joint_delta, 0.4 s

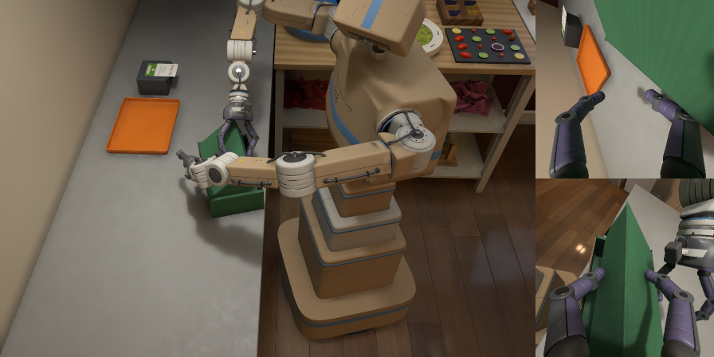R joints 101 33 -107 110 -22 1 159, 425 2 147, 19 77 -60, 95 1 32, 58, tips 0 -38 146, 0 37 146. L joints 93 7 -116 52 -17 31 103, 574 -24 89, 19 -74 -64, -45 52 -73, 59, tips 0 38 146, 0 -37 147. Torso joints 438. Base. Camera 560 1029 1219, -14 -64 -76, -98 22 0

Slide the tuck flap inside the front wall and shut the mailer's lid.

R447522486531551447419488t500502500i500500500 L500502501504499496502501t500501500i500500500 B500500500
